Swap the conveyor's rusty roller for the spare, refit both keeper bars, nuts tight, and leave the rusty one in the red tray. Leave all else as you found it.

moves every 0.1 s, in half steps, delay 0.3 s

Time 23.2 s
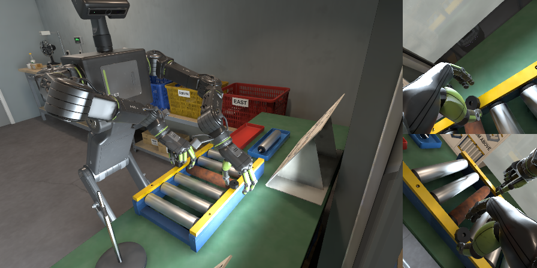C525 R475618434500600500595500469053t516510624i523577626m507578626r490540565l478540558e420535381 L520618397500600500422500562052t513489624i524423625m506423626r490460566l478461559e504561490

R530496530t505511500e530500522 L540496520t497490500
R510496545t506508500 L526496541
R487496545t507502500 L505498549t492499500
R465500537 L480502546t492504500
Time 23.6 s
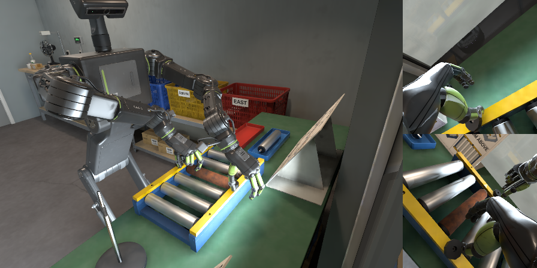C525 R482618431500600500595500469046t510517624i523577626m507577626r490540566l479539559e421534382 L525618392500600500422500562045t521483624i524423625m506423626r490460566l478461559e500560485

R455498517t505493501 L462500529t494509500
R454500492t502489502 L452500506t498511501
R465502471t498487502 L458500484t501511501
R484502459t493488501e471492479 L471498465t504509501
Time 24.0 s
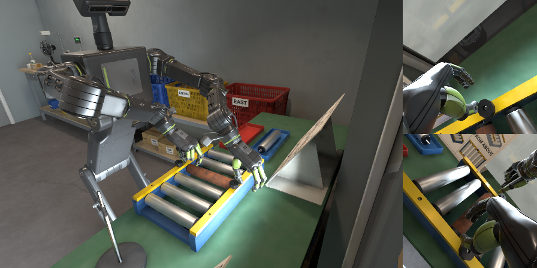C525 R481617438500600500595500469034t517528623i523577626m507577626r490540566l479539560e425535385 L527618399500600499421501561035t513473623i524423625m506423626r490460566l478461559e505559492

R507500457t490492500e480488487 L493498458t507505501
R527500467t489499499e495488496 L515498461t509499501e478492461
R541496484t490506499 L532496476t508494500
R543496507t494511500 L543496497t504490500
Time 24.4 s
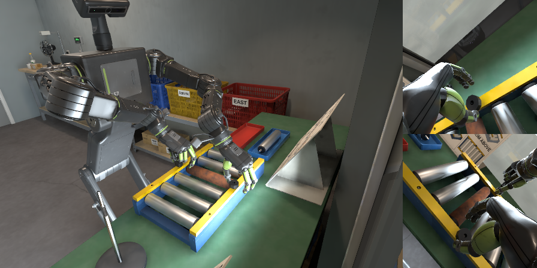C525 R475618434500600500595500469053t523509625i523577626m507577626r490540566l479539560e420535381 L520618397500600500422500562053t508490624i524423625m506423626r490460566l478461559e504561491

R530496530t500513500 L539498521t500489499
R510496543t505512500 L528496539t496490499
R490496546t509508500 L508498550t492494500
R468498540t511501501 L484500548t490502501
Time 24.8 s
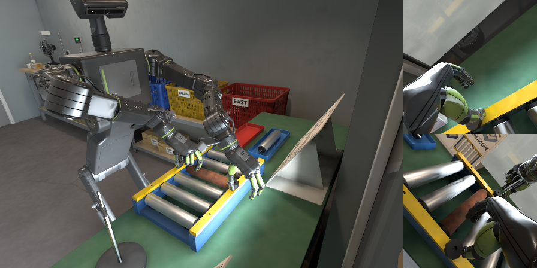C525 R481618431500600500595500468052t506510624i523577626m507577626r490540566l479539560e421534382 L525618392500600499422500562051t523489625i524423625m506423626r490460566l478461559e501559485

R454500522t510493502e496506498 L464502535t488510502
R450502498t507486503e483500488 L451504512t492516502
R461504475t502482503e473496478 L453502485t497517502
R481502459t495482502 L469498463t501513501
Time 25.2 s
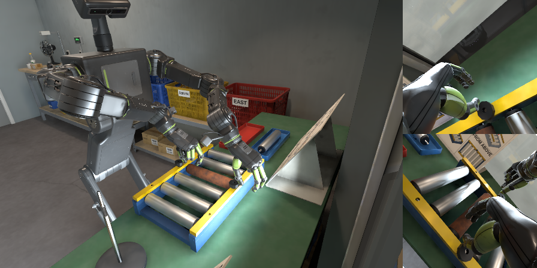C525 R480617438500600500595500469031t515531622i523577626m507577626r490540566l479539560e425535385 L527617400500600499421501561031t516469622i524423625m506423626r490460566l478461559e506560492

R505502454t492487501 L490500457t505508500
R529500465t491495500 L514500462t508502500
R542498486t490503500 L533498477t508495500
R543498510t493510500 L542498498t506490501
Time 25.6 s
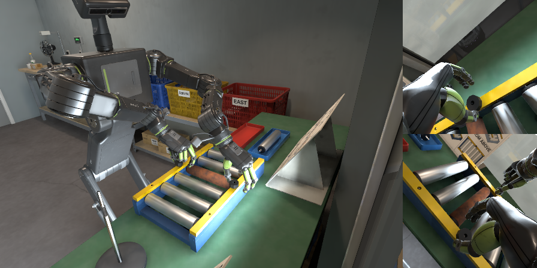C525 R474617435500600500595500469053t524510625i523577626m507577626r490540566l479539560e420534382 L520617397500600500421500562053t507491624i524423625m506423626r490460566l478461559e504561491

R532496528t498515500 L540496520t501487500
R513496543t505516501e529504525 L529496538t496486500
R491496547t512514501e522502519 L512498549t492489500e528498539
R469498542t516507501e510508510 L490500553t490497500
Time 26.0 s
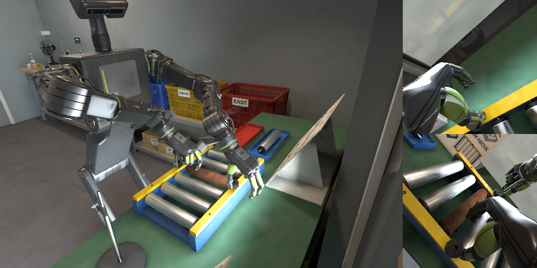C525 R481617431500600500595500469058t505504623i523577626m507577626r490540566l479539560e421534382 L524618392500600499422500562056t522493624i524423625m506423626r490460566l478461559e500560485

R455500527t516497502e495504494 L470502540t487507501
R451504505t512488503 L453508518t486514502
R460504480t506481504 L452506489t490521503
R478506461t499479503 L465506467t497521502
